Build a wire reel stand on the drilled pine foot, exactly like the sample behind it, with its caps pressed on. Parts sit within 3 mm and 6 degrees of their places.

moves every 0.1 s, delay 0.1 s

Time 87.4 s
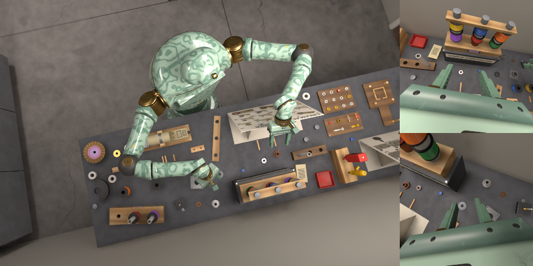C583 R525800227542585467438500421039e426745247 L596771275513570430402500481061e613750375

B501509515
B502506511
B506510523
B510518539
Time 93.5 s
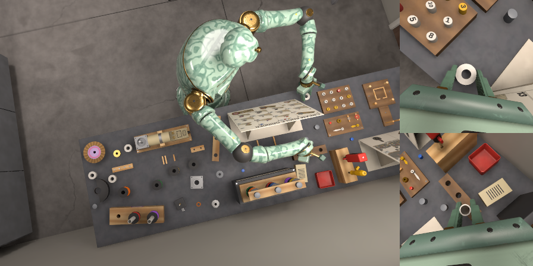C583 R646818261551585485472500404019e547759263 L661845352537585463428500430043e632780442

R499484500 L499482500
R499474501 L500474500
R498468501e498485502 L499467499
R495469501e495482501 L498458494499500499500
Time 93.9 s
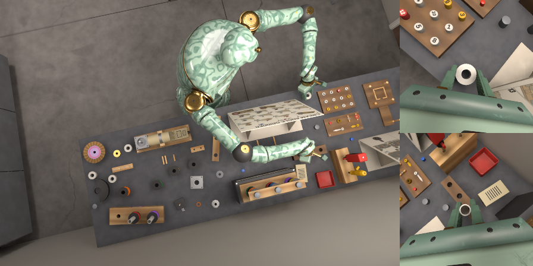C583 R646812262551585485472500404019e546757263 L661838352538584462428500430043e632778443

R488476503e490485496 L496451489498499497500
R476481507e478483487 L494448485497498497500e501474492
R464485510e469481484 L494448482496498496500e501484494
R458487511e465481484 L493448481496499496500e501478487
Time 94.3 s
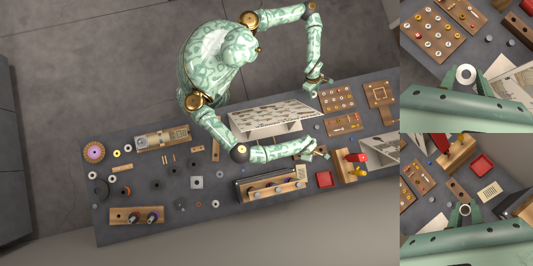C583 R641801263551585485472500404019e541749260 L660818347541582460429500429043e632768441

R457489512 L493450482496498496500e500472485
R457490512 L494449482496498495500e498471485
R459489512 L494448482496499495500
R464491511500499500500 L494448482496499496500
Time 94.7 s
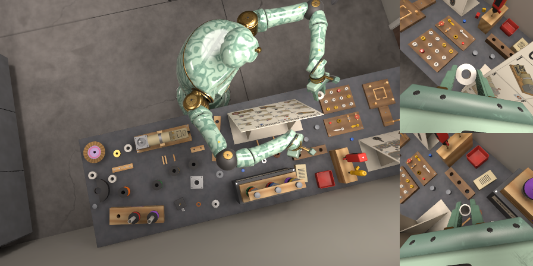C583 R623795267552584485472500404019e526742254 L657795339547576456431500427043e632758435

R473494508 L494450482496498496500
R485496504 L495457485496498496500
L496466489497499497500
L498481494
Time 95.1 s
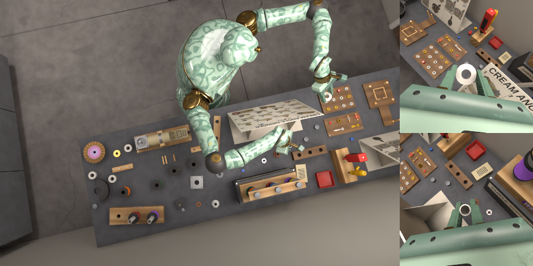C583 R611792271552584485473500404019e516739251 L655774331553571453433500426043e631748428

L500494498499500499500
R500500500
hold
B500500499
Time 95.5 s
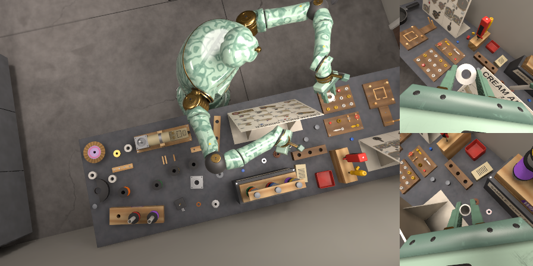C583 R611792271552584486473500404019e516739251 L655769330554569452433500426043e630746426

B497495490
B491487473
B485479457
B481474446
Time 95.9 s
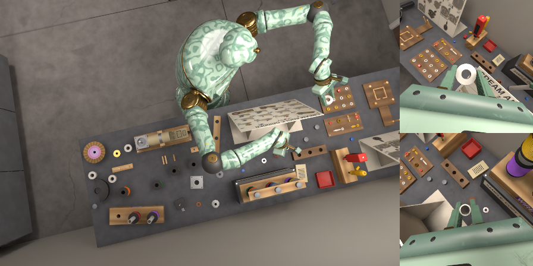C583 R605792266551585483469499405019e508739249 L651770324551569449430500428043e629746421

B480472442
B481474444
B484478454
B489485470
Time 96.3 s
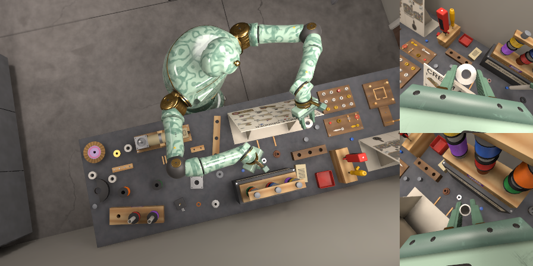C583 R569792245548584475454500411019e472739246 L624769294543569442419501441043e620746394

B495492485
B497492485
B494484471
B490475456
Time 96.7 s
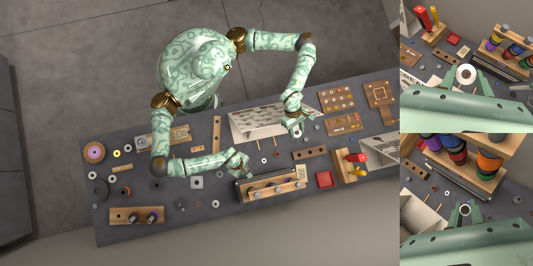C583 R555792239546584472448500415019e458739246 L614770284538569439415500447043e615746384

B488468445
B487467442
B488470446
B490476457
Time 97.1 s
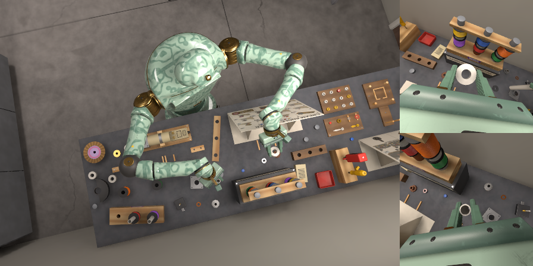C583 R519792225541584465435500424019e425739247 L584769260529569434408501461043e602746358

L501499502 B494485474
B498492487
B499490483
B498481467
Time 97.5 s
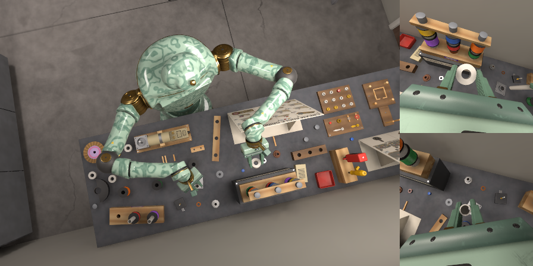C583 R498792220538584462429500430019e406739250 L566769249523569431405501469043e593745345

B497472452
B497467443
B496466442
B496470447
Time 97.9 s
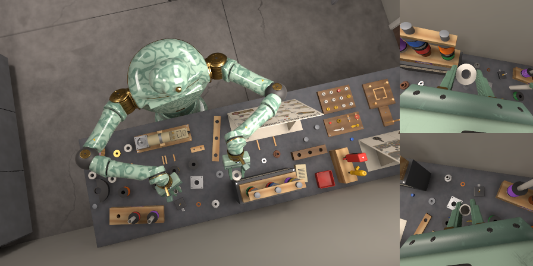C583 R468792212532584457420500440019e381739254 L538769232513569429402501482043e578746324

B498477459
B499486476
B500492488
B502489482
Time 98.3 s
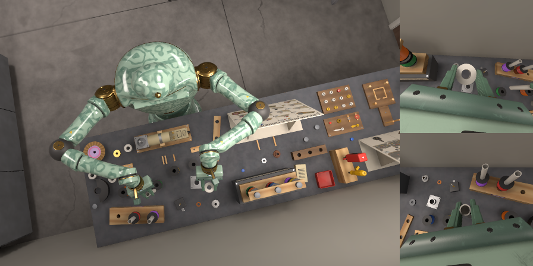C583 R439792209527584453413501450019e358739262 L511769220505569428400501494043e562745306

B504480466
B504471451
B505466442
B505466443
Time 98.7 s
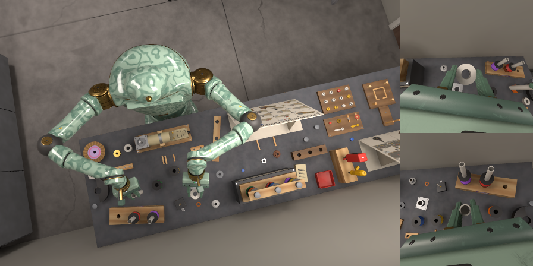C583 R417792207522584451409500459019e341739267 L490770211497569428400500504043e549746292

B504470450
B503478463
B502489480
hold
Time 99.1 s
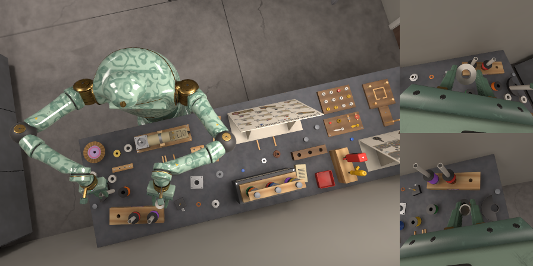C583 R381792208515584448404501473019e316739279 L454769201487569429402501519043e525745272

hold
hold
hold
hold
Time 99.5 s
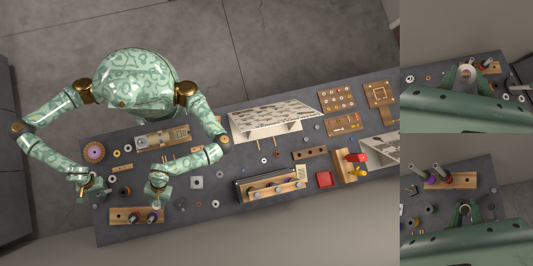C583 R380792208514584448403500474019e314739280 L453769200486569429402500520043e524746271

hold
R501502491499501500500
R501506481497501499500
R501509472496501499500
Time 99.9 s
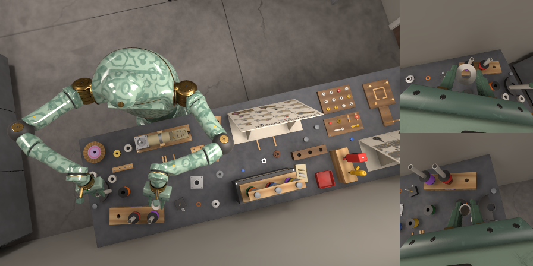C583 R380793207514584448403500475019e315740279 L453769201486569429402500520043e523746271

R502511467495502499500
R502512465494502499500
R502511465494502499500
R501510470495502499500e513510487
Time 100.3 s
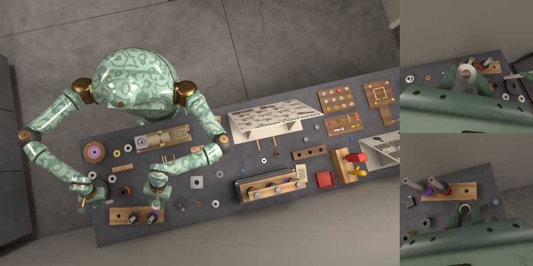C583 R381798193513581442403500477019e320745273 L453769200486569429402500520043e523746271

R501509477495502499500e509506491
R501506487e505506495
R500504495e501505498
Re499502500
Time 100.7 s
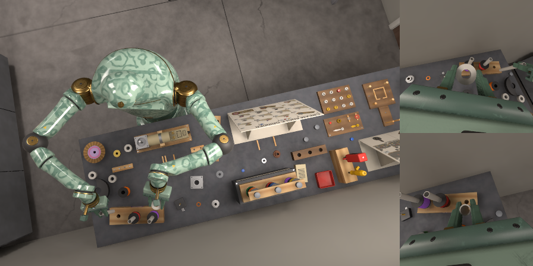C583 R381802183513577437402500479019e324749268 L453770200486569429402500520043e523746271

R500501501
hold
hold
hold
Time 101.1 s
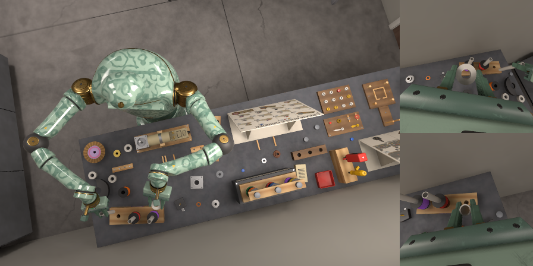C583 R381803182513577437402500479019e324749268 L453769200486569429402500520043e523746271

hold
hold
hold
R499499501
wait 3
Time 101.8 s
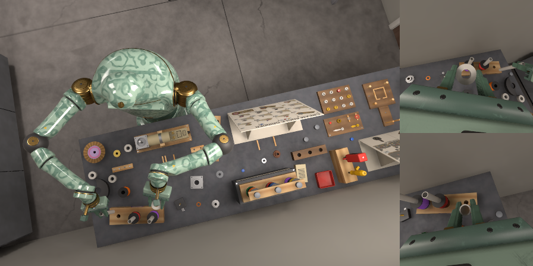C583 R381803182513577437402500479019e324749268 L453769200486569429402500520043e523746271

R505505495498500499500
R510510489497500499500
R512512487496500499500
R511511488496500499500
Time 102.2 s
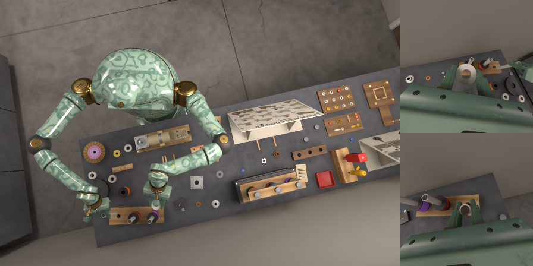C583 R384806179514575435402500479019e326751267 L453769200486569429402500520043e523746271

R506508493
R501505498
R500503502
hold
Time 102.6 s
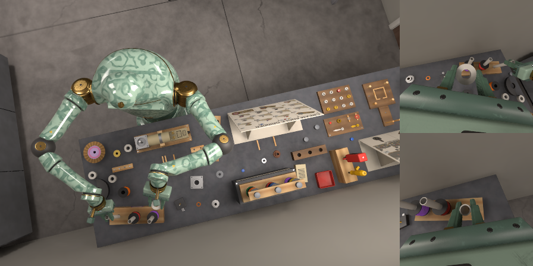C583 R386809176514573433402500479019e329754264 L453769200486569429402500520043e523746271

R500502499503500501500
R501502494506500501500
R502503492508500502500
R502503492509500502500
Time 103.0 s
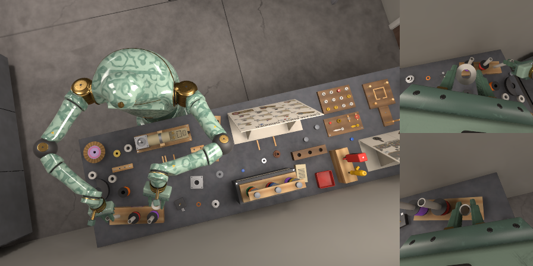C583 R386811175513577438402500479019e331755263 L453769200486569429402500520043e523746271

R502503492508500502500
R502504493507500501500e519503493
R501503496504500501500
hold
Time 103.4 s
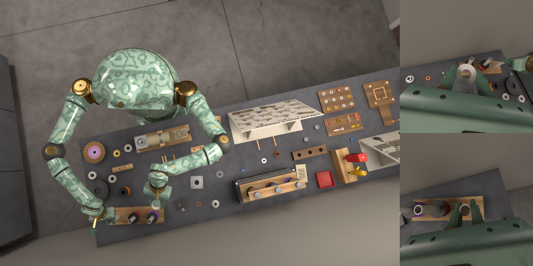C583 R387813171511584448402500479019e340757260 L453769200486569429402500520043e523746271

hold
hold
R500505500
R500510500
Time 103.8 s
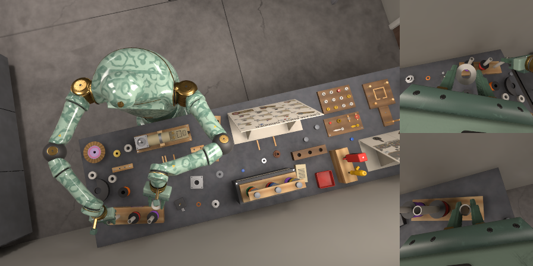C583 R387813171511585448402500479019e341757259 L453770200486569429402500520043e524746271

R500509500
hold
hold
hold
R500502500500500499521 L496510495501500500500
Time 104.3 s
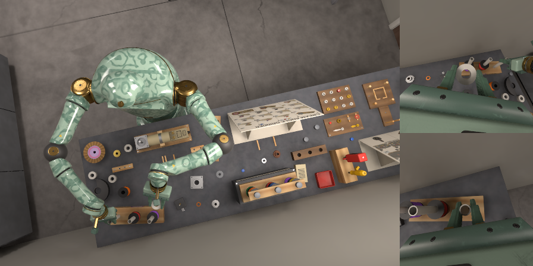C583 R387816171511584448402500479019e341758259 L453769201486569429402500520043e523745271

R499501501 L491521489
R498493505500500500500 L487531483502501500500
R497482513 L485536481502501499500
R496472522 L484538481502501499500
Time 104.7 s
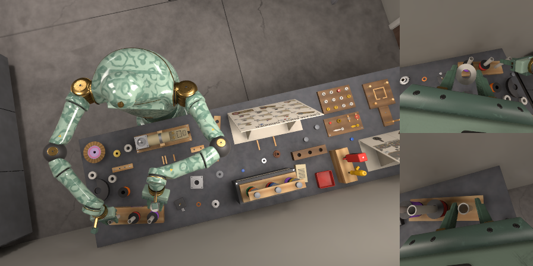C583 R387815172511584448402500479040e339758260 L449778196486571431402500520043e520750267

R494469529500501500521e479474515 L484537481502501500500
R494484528501505500500e484477514 L486532483502501500500
R495504526501511500500e491487508 L490526487
R494517530501517500500e495488507 L494516492501500500500
